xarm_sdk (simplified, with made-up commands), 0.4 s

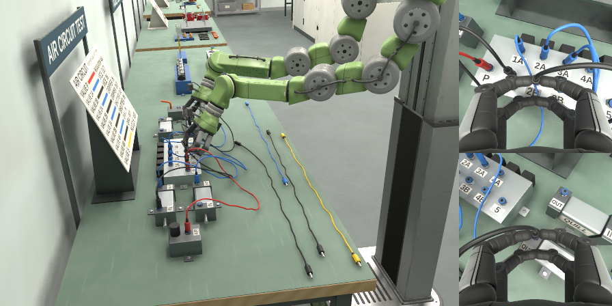R 688 -265 63, 47 32 -82, 57 -82 0, 7, tips 18 -11 130, 18 12 130, -18 5 131, -18 -5 131. L 708 -17 60, 56 15 -82, 26 -97 0, 7, tips 19 12 131, 18 -12 131, -18 -5 132, -18 5 132. Base. Camera 727 1345 709, -10 -89 -44, -99 13 -4
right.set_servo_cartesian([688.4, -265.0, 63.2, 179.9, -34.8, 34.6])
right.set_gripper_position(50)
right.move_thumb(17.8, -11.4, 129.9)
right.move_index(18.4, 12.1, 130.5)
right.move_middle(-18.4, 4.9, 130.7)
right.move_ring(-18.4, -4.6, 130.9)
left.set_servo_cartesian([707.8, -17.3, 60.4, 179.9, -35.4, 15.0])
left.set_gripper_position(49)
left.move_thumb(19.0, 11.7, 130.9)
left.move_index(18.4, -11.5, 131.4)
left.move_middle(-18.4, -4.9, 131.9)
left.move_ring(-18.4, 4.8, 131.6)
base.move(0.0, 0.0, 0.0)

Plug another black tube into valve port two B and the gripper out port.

right.set_servo_cartesian([688.7, -264.9, 62.1, 179.9, -34.7, 34.7])
right.set_gripper_position(0)
right.move_thumb(18.3, 6.4, 116.9)
right.move_index(18.4, -14.6, 109.3)
right.move_middle(-18.4, -22.5, 106.4)
right.move_ring(-18.4, 23.2, 107.0)
left.set_servo_cartesian([707.8, -16.6, 58.8, 180.0, -35.3, 15.0])
left.set_gripper_position(0)
left.move_thumb(18.3, -5.3, 118.9)
left.move_index(18.4, 14.5, 112.4)
left.move_middle(-18.4, 21.1, 109.9)
left.move_ring(-18.4, -21.2, 110.6)
base.move(0.0, -0.1, 0.0)
